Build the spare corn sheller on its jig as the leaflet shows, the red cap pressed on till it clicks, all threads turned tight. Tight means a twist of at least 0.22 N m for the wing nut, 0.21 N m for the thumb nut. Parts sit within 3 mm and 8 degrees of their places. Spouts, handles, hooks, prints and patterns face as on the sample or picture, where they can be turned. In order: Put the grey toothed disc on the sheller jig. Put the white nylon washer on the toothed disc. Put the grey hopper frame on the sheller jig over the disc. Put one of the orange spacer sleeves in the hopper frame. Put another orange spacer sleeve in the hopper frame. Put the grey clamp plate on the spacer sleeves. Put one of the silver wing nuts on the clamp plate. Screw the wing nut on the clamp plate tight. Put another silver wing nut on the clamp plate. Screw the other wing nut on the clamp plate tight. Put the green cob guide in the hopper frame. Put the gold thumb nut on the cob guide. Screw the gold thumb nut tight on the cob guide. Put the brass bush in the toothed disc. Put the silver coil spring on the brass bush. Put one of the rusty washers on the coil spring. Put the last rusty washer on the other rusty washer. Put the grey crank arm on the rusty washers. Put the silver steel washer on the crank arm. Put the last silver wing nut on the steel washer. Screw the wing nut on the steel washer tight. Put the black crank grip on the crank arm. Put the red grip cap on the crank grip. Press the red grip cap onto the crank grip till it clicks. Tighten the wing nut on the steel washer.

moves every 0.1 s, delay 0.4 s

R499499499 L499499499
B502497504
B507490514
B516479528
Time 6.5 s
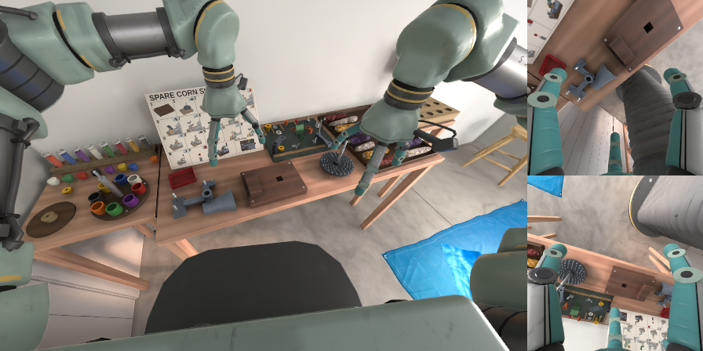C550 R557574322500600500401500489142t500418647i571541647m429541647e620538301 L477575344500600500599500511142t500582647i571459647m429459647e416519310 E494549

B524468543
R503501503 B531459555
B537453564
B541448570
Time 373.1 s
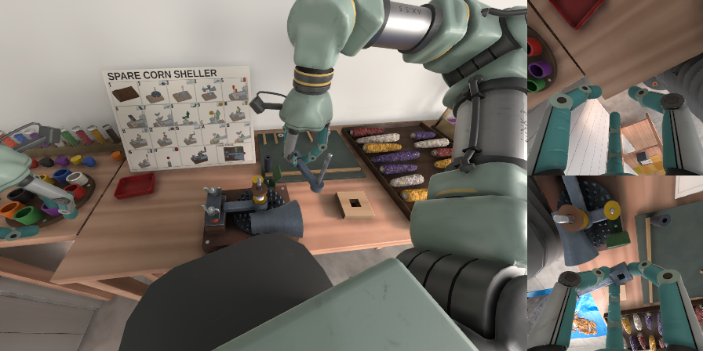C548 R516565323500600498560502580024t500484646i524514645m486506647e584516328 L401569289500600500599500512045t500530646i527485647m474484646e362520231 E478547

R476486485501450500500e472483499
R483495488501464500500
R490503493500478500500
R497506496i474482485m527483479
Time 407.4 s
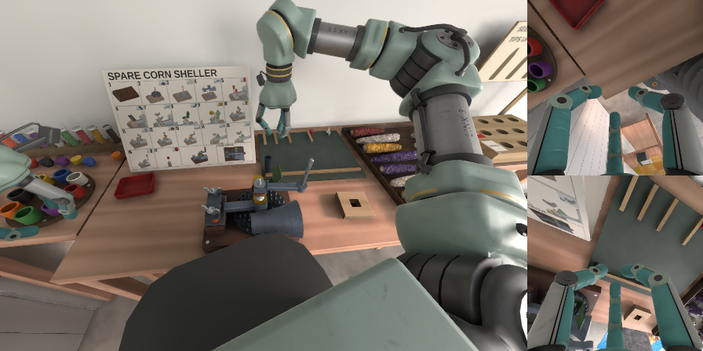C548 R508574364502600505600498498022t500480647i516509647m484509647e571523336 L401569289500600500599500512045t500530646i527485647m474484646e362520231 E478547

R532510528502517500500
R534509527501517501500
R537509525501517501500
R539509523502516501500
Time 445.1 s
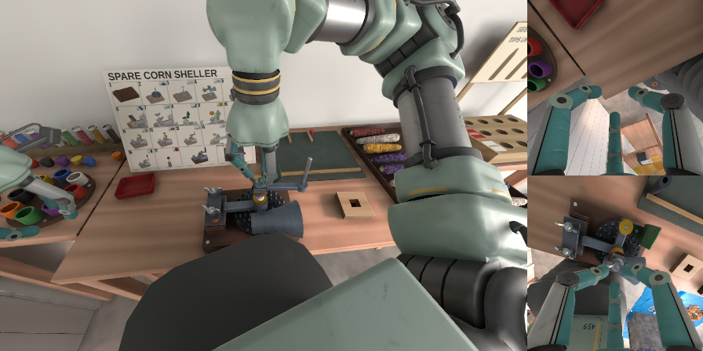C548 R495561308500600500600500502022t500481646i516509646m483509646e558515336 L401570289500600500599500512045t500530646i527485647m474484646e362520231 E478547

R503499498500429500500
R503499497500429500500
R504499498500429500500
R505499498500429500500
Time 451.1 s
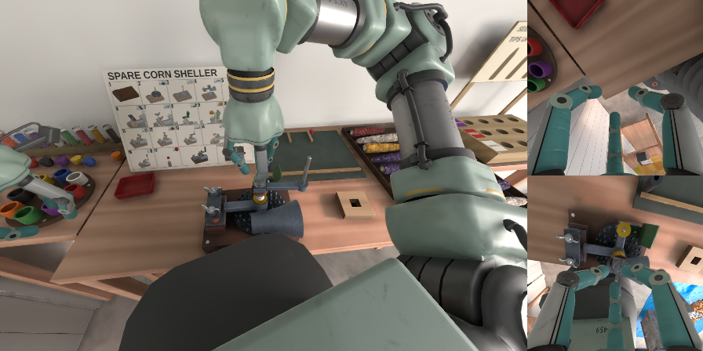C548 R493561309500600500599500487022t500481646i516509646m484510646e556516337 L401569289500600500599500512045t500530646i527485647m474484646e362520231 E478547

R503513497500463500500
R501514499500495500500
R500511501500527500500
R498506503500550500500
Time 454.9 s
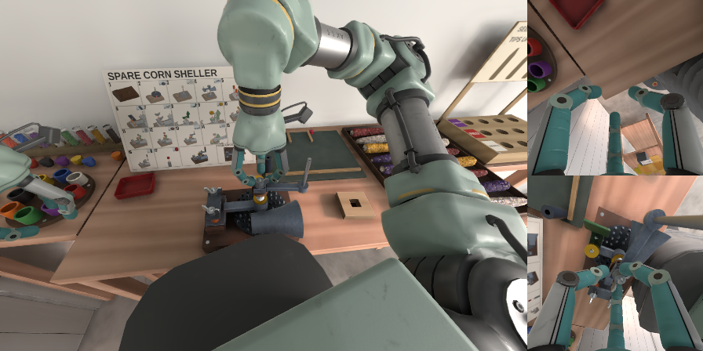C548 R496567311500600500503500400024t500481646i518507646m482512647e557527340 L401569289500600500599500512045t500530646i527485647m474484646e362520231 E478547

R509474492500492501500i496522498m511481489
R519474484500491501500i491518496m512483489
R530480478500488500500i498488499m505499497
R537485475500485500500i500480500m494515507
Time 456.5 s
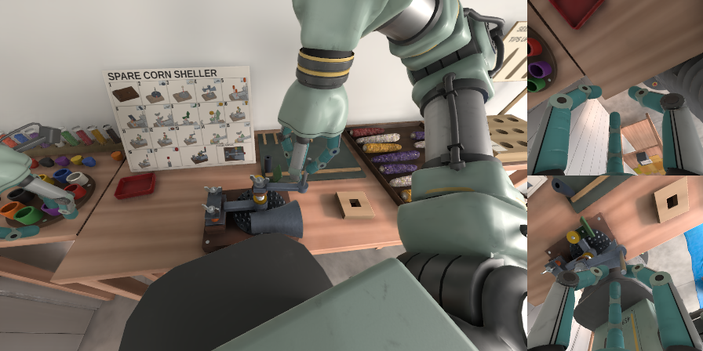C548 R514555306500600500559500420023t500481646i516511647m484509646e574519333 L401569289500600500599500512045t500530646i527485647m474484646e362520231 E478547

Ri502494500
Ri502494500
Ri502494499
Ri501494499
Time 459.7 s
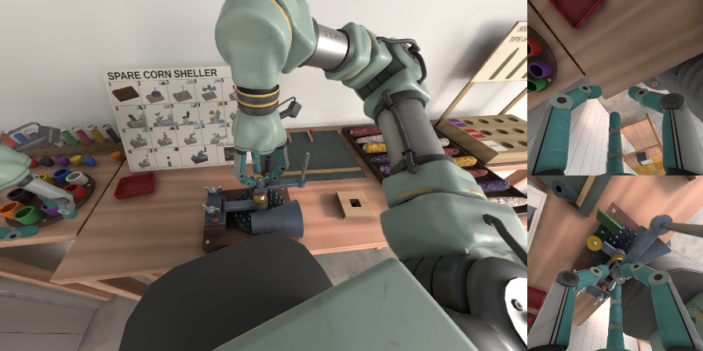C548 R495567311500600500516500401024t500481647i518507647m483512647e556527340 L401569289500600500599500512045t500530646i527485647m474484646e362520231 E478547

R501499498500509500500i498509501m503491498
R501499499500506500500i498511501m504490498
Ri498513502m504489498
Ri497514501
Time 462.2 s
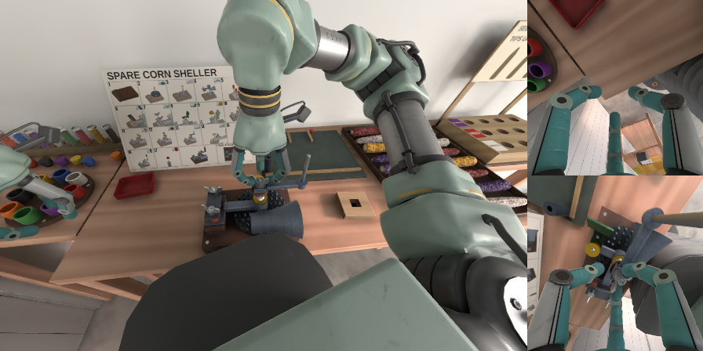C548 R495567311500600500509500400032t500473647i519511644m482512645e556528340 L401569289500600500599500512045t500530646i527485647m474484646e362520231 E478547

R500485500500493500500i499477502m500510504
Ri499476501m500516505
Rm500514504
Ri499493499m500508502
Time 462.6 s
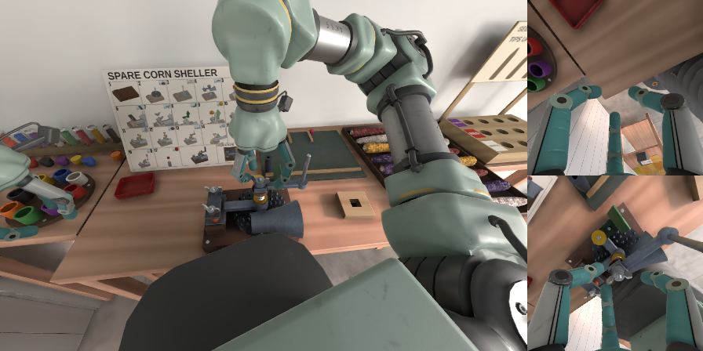C548 R495565311500600500543500410049t500473647i523540645m476498642e556524339 L401569289500600500599500512045t500530646i527485647m474484646e362520231 E478547

Rm500504501
hold
R501495500
R501488501
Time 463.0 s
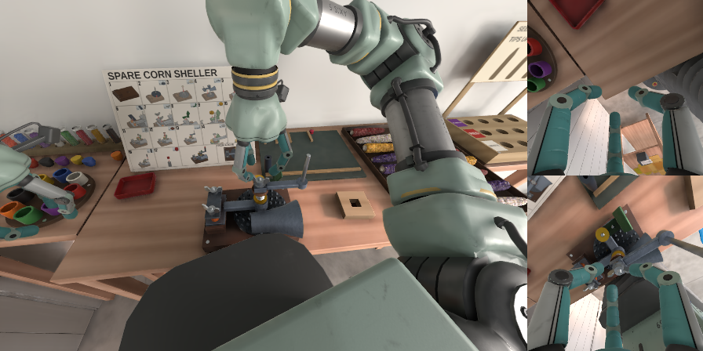C548 R494561311500600500551500414039t500473647i524518647m477508645e556521338 L401569289500600500599500512045t500530646i527485647m474484646e362520231 E478547

R503486508
R505491519
R507502534
R509514546
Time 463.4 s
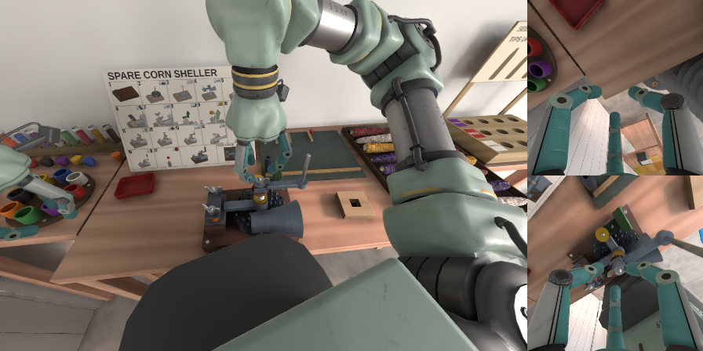C548 R494560311500600500551500414038t500473647i523514646m477513647e556521338 L401569289500600500599500512045t500530646i527485647m474484646e362520231 E478547

R510522554
R511527557501500501500
R511528556
R511529554
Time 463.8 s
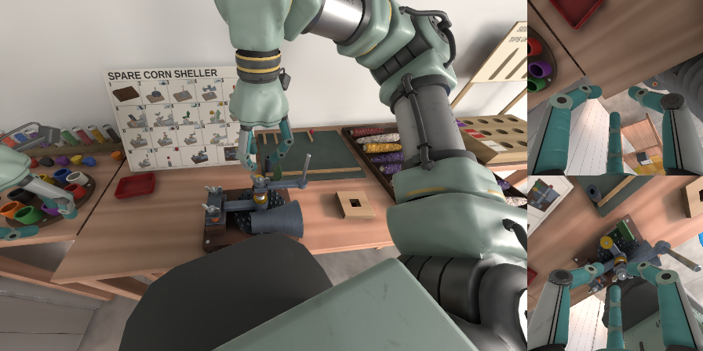C548 R495558316500600500551500414038t500473647i523514646m477513647e559519337 L401569289500600500599500512045t500530646i527485647m474484646e362520232 E478547

R509530546
R507534534
R504533521
R503530509
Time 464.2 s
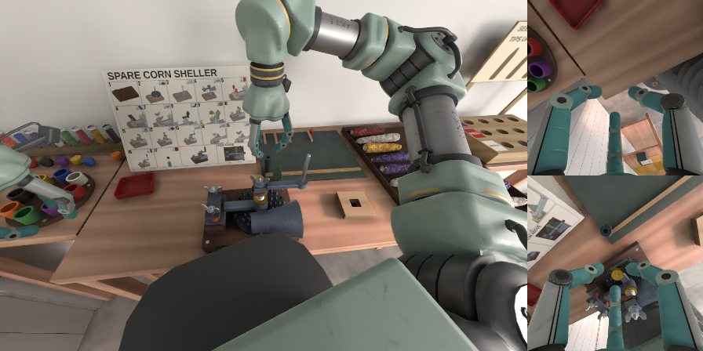C548 R499567337499600500551500414038t500473647i523514646m477513647e567524337 L401569289500600500599500512045t500530646i527485647m474484646e362520231 E478547

R501521503
hold
hold
hold
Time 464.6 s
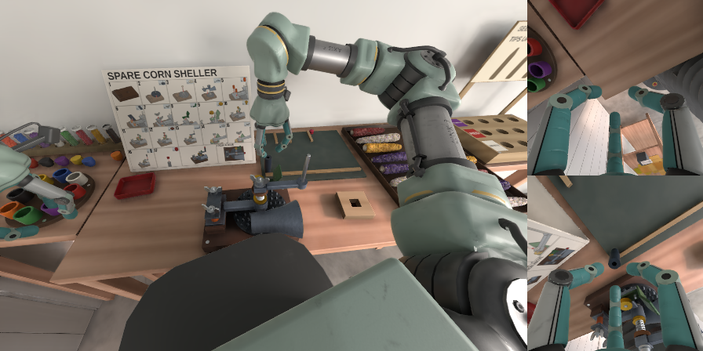C548 R501579349499600500551500414038t500473647i523514646m477513647e570530338 L401569289500600500599500512045t500530646i527485647m474484646e362520231 E478547

hold
R501499499
hold
hold
hold
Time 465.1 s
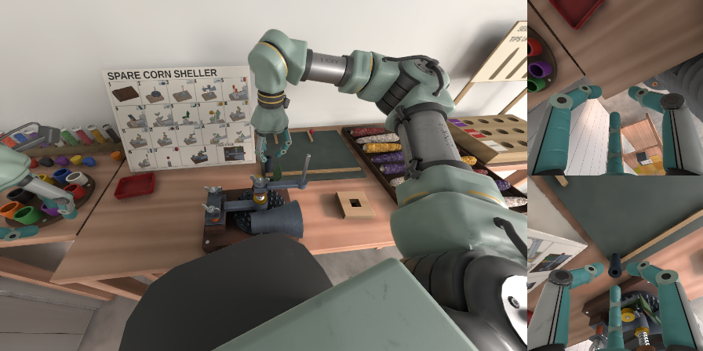C548 R501583349499600500551501414038t500473647i523514646m477513647e570534339 L401569289500600500599500512045t500530646i527485647m474484646e362520231 E478547

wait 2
R500506499
R500514499
R500520499
R500519499
R500512499
R501506499
hold
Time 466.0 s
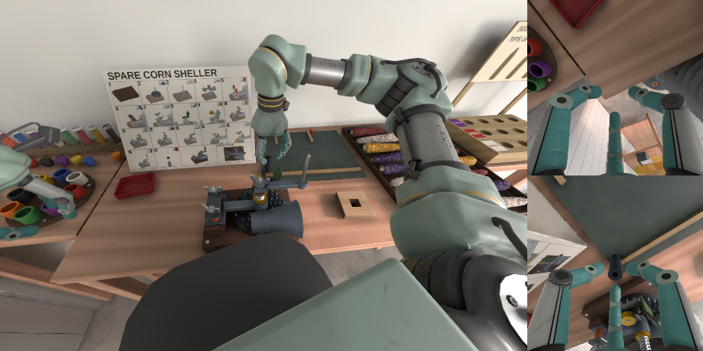C548 R501586349499600500551501414038t500473647i523514646m477513647e570535339 L401569289500600500599500512045t500530646i527485647m474484646e362520231 E478547

hold
hold
Rt500504500i497498500m504498500
Rt500505500i496497500m505497500
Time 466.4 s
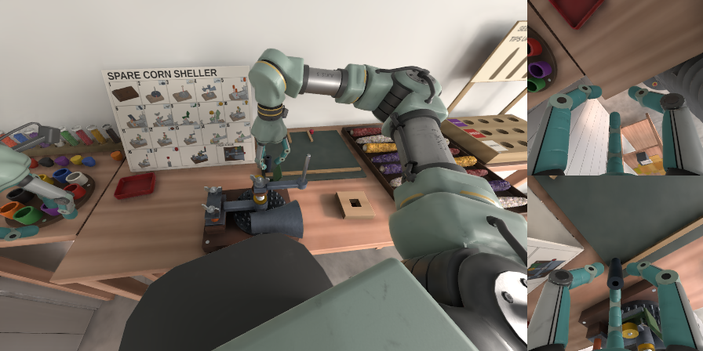C548 R501590349499600500551501414038t500473647i523514646m477513647e571538340 L401569289500600500599500512045t500530646i527485647m474484646e362520231 E478547

Rt500505500
Rt500505500i496497500m505497500
Rt500505500i496498500m505497500
Rt500505500i496498500m505497500
Rt500505500i496498500m505497500
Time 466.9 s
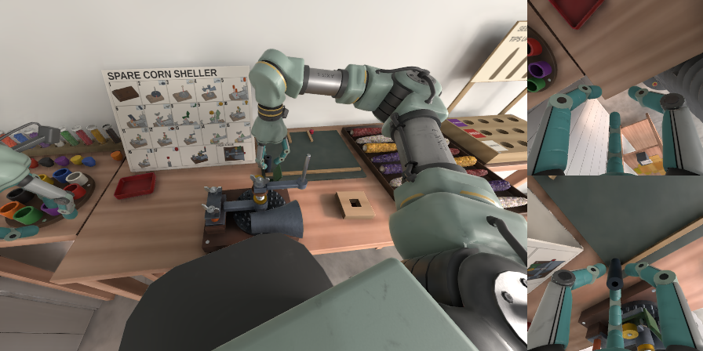C548 R501590349499600500551501414031t500477647i521512646m481511647e571539340 L401569289500600500599500512045t500530646i527485647m474484646e362520231 E478547

Rt500503500i496497500m501499500
Rt500503498i496498498m505497497
Rt500508496i490494495m511493494
Rt500512494i486492492m516491491
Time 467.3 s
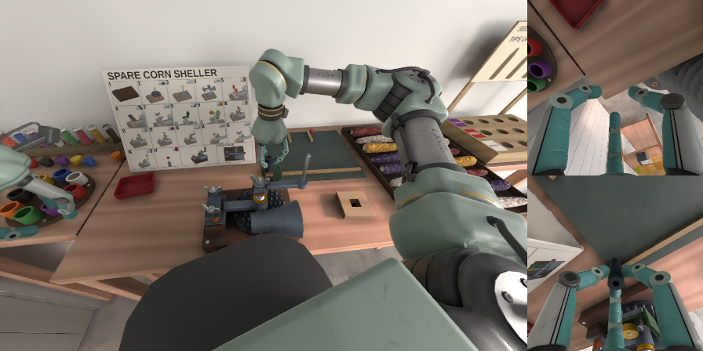C548 R501590349499600500551501414020t500482647i517510647m485509647e571539340 L401569289500600500599500512045t500530646i527485647m474484646e362520231 E478547

Rt500509496i489493494m512493493
Rm512494494
hold
hold
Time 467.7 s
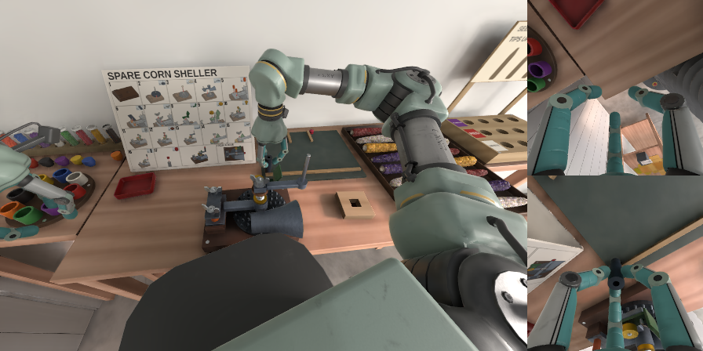C548 R501590349499600500551501414017t500484646i515509647m487507647e571539340 L401569289500600500599500512045t500530646i527485647m474484646e362520231 E478547

hold
hold
hold
hold
hold
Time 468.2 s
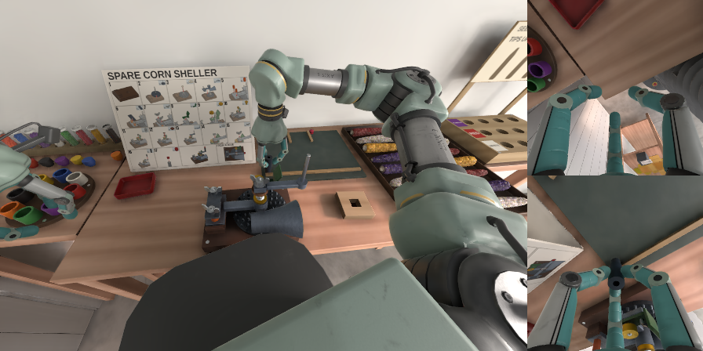C548 R501590349499600500551501414017t500484646i516509647m487507647e571539340 L401569289500600500599500512045t500530646i527485647m474484646e362520231 E478547

R500488499
R501477498
R502461494
R505452487
R509445478e502472493
R513444469e506472491
R516445462499499499500e508471489
R517446459
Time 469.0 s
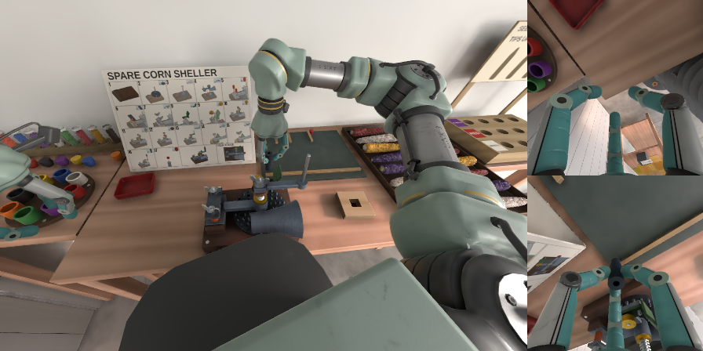C548 R501586349499600500551501414017t500484646i516509647m487507647e571535339 L401569289500600500599500512045t500530646i527485647m474484646e362520231 E478547

R517446457i488493493m512495493
R517446456t500510495i486492492m514494492
R517446456t500511494i484491491m516493491
R517447457t500512494m516492491
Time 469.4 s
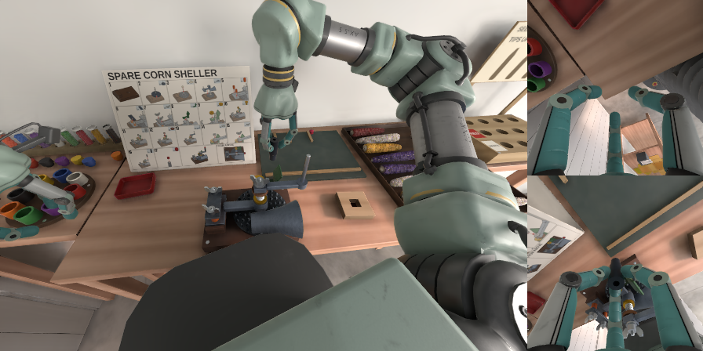C548 R504569342499600501551501414017t500484646i516509647m487507647e573525336 L401569289500600500599500512045t500530646i527485647m474484646e362520231 E478547

R516451460
R515457464t500510495i485492491m514493492
R511474473t500507497i488493494m511495495
R507490484
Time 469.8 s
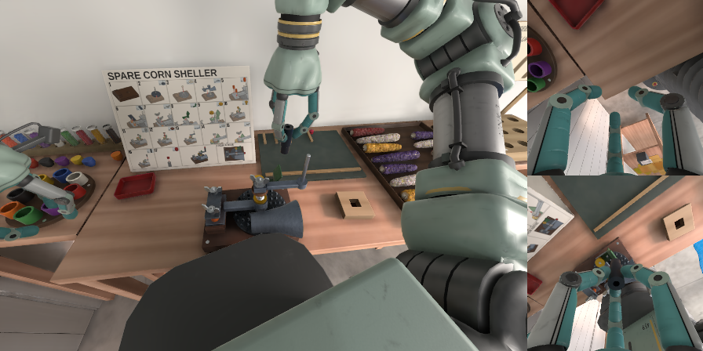C548 R510549326499600500552500414017t500484646i515509646m487508646e576514331 L401569289500600500599500512045t500530646i527485647m474484646e362520231 E478547

R503501493
Rm512495494
hold
hold
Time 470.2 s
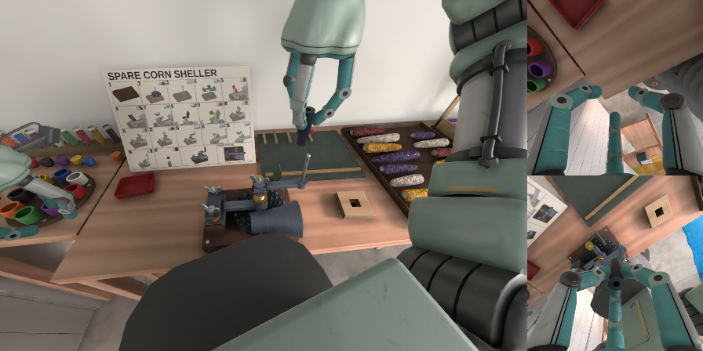C548 R514535315500600500552500414016t500485646i515509646m487507646e578505325 L401569289500600500599500512045t500530646i527485647m474484646e362520231 E478547

R501499498
hold
hold
hold
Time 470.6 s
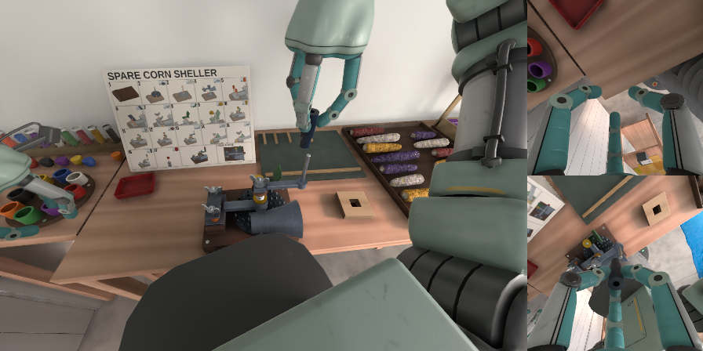C548 R515535312500600500552500414017t500484646i515509646m487508647e578505325 L401569289500600500599500512045t500530646i527485647m474484646e362520231 E478547

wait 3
R505503498500500499500
R508507497499500498500
R509510497
R507510498499500498500
R504510499
R502509499
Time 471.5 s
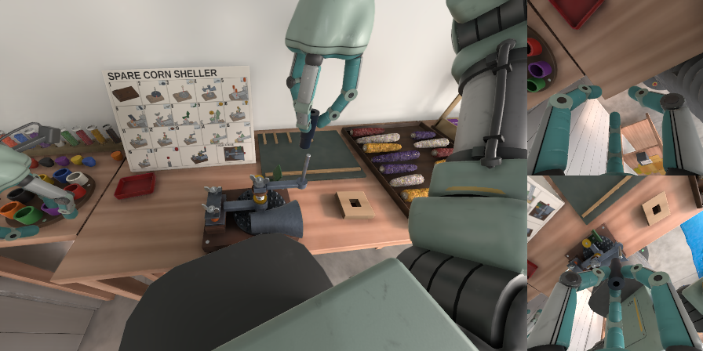C548 R515535312500600500552500414017t500484646i515509646m487508647e578505325 L401569289500600500599500512045t500530646i527485647m474484646e362520231 E478547

R500506499
hold
hold
hold
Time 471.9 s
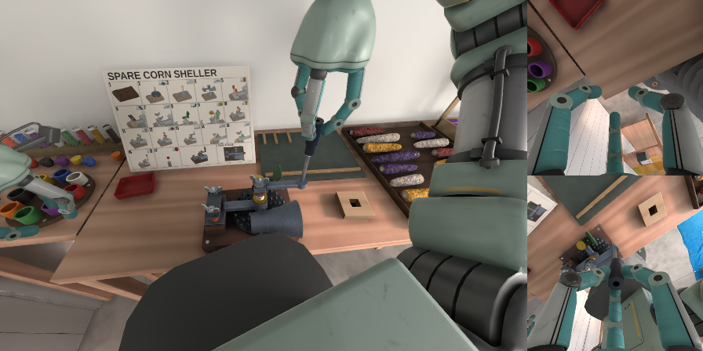C548 R518539312502600499552498414017t500484646i515509646m487508647e579507326 L401569289500600500599500512045t500530646i527485647m474484646e362520231 E478547

R501507499
R501515499
R501523499
R501526499
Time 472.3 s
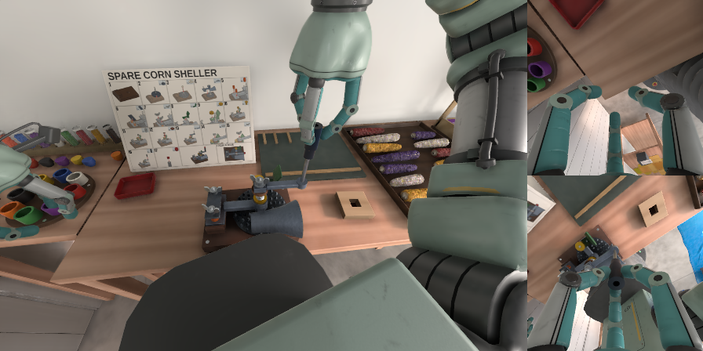C548 R518540312503600498552497414017t500484646i516509646m487508646e579508326 L401569289500600500599500512045t500530646i527485647m474484646e362520231 E478547

R501528499
R501528499
R501525499
R501521499
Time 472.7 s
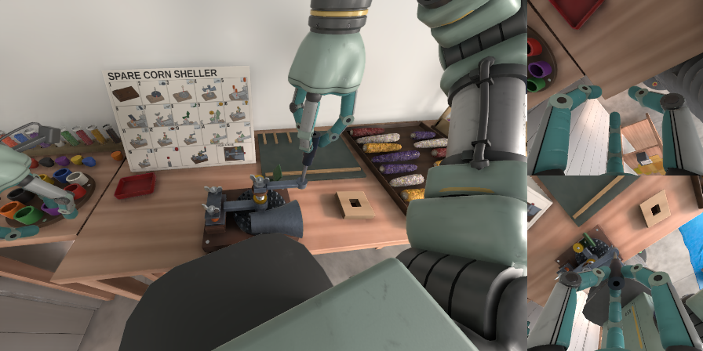C548 R518546312503600499552497414017t500484646i516509646m487508646e580511328 L401569289500600500599500512045t500530646i527485647m474484646e362520231 E478547

R501514499
hold
hold
hold
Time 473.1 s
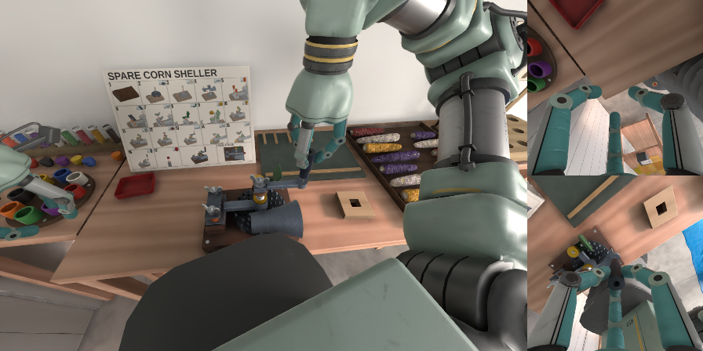C548 R518555312503600499552497414017t500484646i515509646m487508647e580518331 L401569289500600500599500512045t500530646i527485647m474484646e362520231 E478547

hold
Rt500504498i494496497m506498497
Rt500501500i499500500m501500500
Rt500499500i501501500m499501500
Rt500497500i502501500m498501500
Rt500496500i503501500m497502500
Rt500493500i506503500m493504500
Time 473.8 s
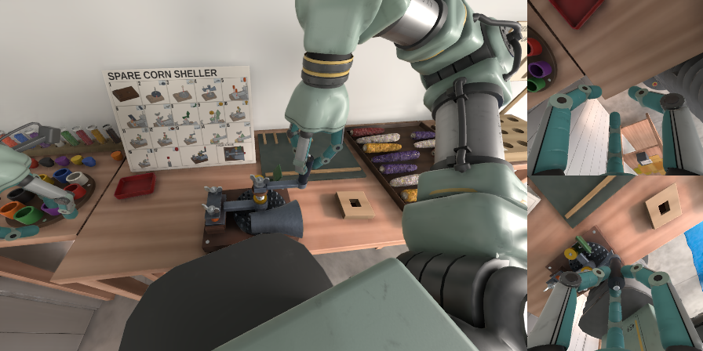C548 R518558312502600499552498414017t500484646i516509646m487508647e580520332 L401569289500600500599500512045t500530646i527485647m474484646e362520231 E478547

Ri504502500
hold
hold
hold
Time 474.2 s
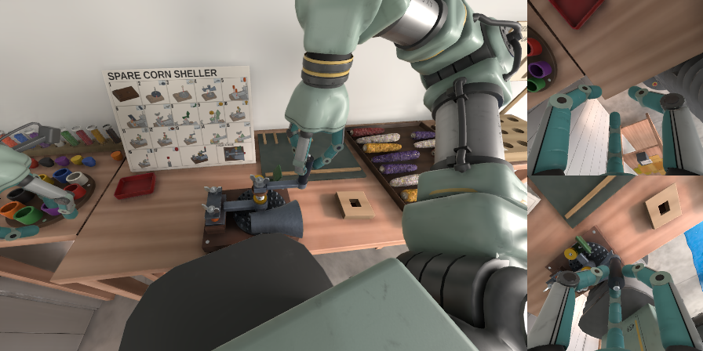C548 R518558312503600499552497414023t500481646i518510647m484509647e580520332 L401569289500600500599500512045t500530646i527485647m474484646e362520231 E478547

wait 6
R500489499t500502500i497498499m504498499
R500478500t500508497i489494495m512493495
R501465502t500503499i496498498m504497498
R503461506500501500500t500508497i490494496m510494495
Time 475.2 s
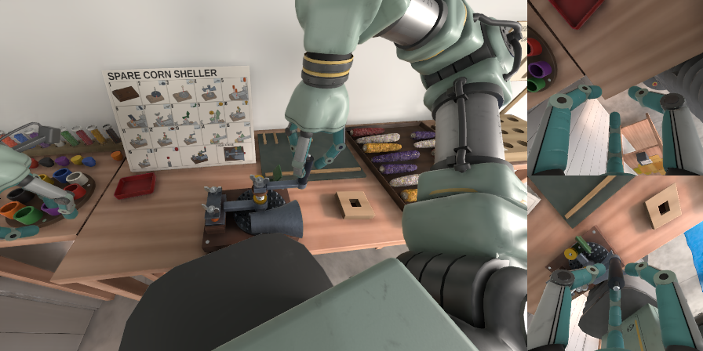C548 R518558312503600499552497414034t500475646i522512647m478513647e580520332 L401569289500600500599500512045t500530646i527485647m474484646e362520231 E478547

R506466515501503500500t500500501i500500501m501500500
R509476525501504500500t500504499i494496498m508496497
R513493537501506500500t500495502i506503503m497502502
R515508546500507501500
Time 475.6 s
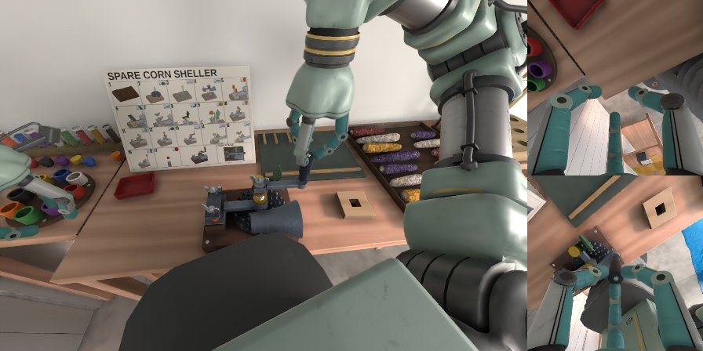C548 R518552312503600498552497414022t500480645i516509644m484509645e580517330 L401569289500600500599500512045t500530646i527485647m474484646e362520231 E478547

R517520552500509501500
R518527556501509501500
R519530558501509500500i501501500
R519531558502509500500
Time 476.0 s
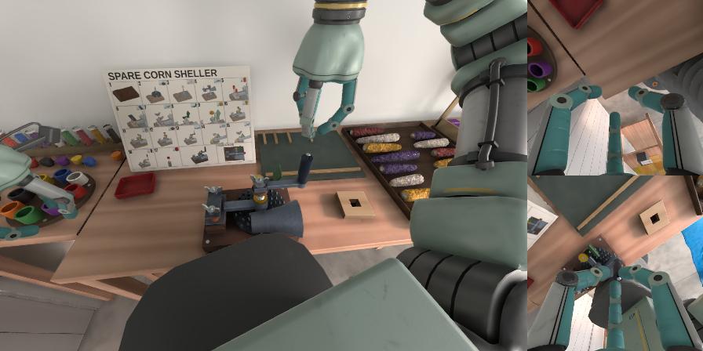C548 R521544321502600499547498412020t500481645i515508645m485509645e584511326 L401569289500600500599500512045t500530646i527485647m474484646e362520232 E478547

R519530558501509500500
R518530558501510500500
R518530558501510500500
R518531558502510500500
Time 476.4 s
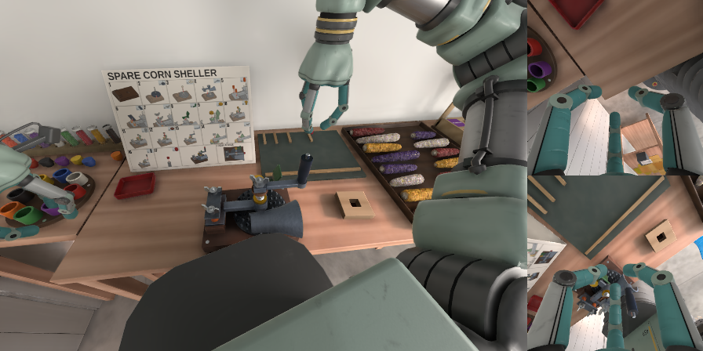C548 R526553340501600498538498408028t500478646i519511647m481511647e589517325 L401569289500600500599500512045t500530646i527485647m474484646e362520231 E478547

R518530558502509500500
R518530558502509500500
R518530558501509500500
R518530557501509500500
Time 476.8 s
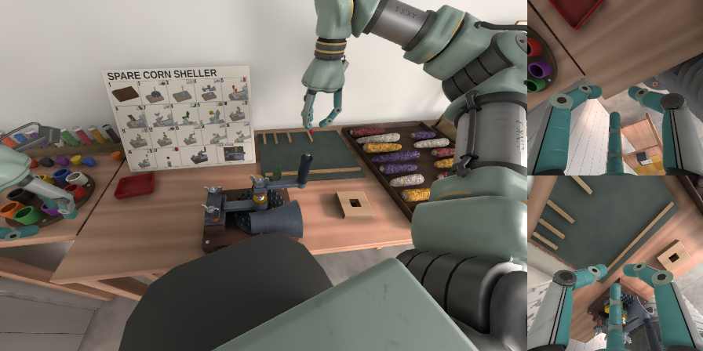C548 R532562357501600498529498404028t500478646i519511646m481511647e591523327 L401569289500600500599500512045t500530646i527485647m474484646e362520231 E478547

R518530557501509500500
R517529557502509500500
R516528554502509501500
R514526548502508501500
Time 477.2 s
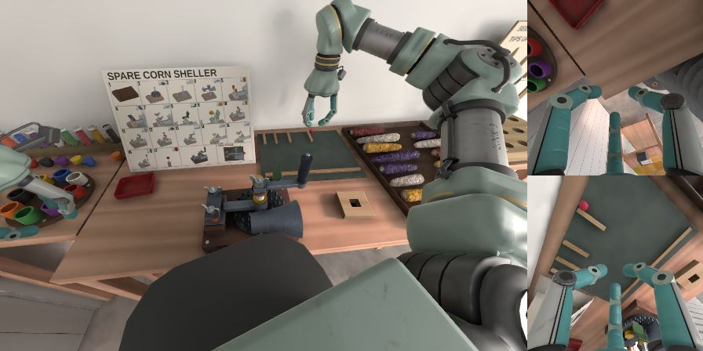C548 R538574380501600499517499401028t500478646i519511646m481511647e588528331 L401569289500600500599500512045t500530646i527485647m474484646e362520231 E478547

R510523534501506501500
R505520520
R502512508
hold
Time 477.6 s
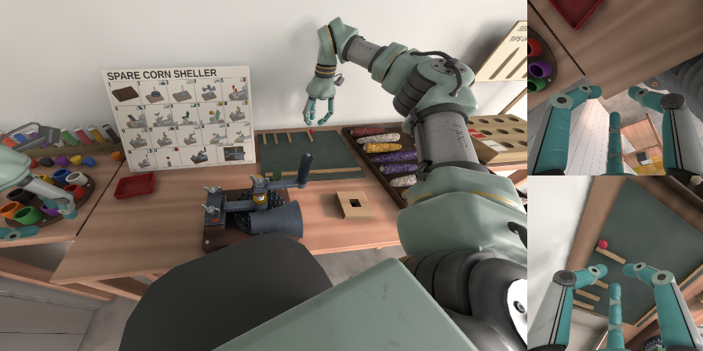C548 R544584399500600500506500400028t500478646i519511646m481511647e578533336 L401569289500600500599500512045t500530646i527485647m474484646e362520231 E478547

R500500499
hold
hold
hold
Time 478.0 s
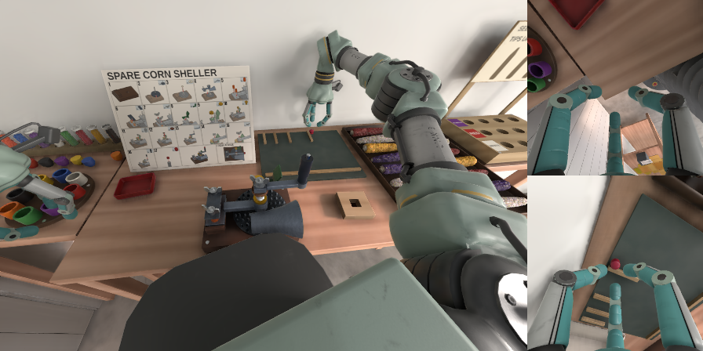C548 R547591406500600500502500400028t500478646i519511646m481511647e570538339 L401569289500600500599500512045t500530646i527485647m474484646e362520231 E478547

hold
hold
hold
R499498498
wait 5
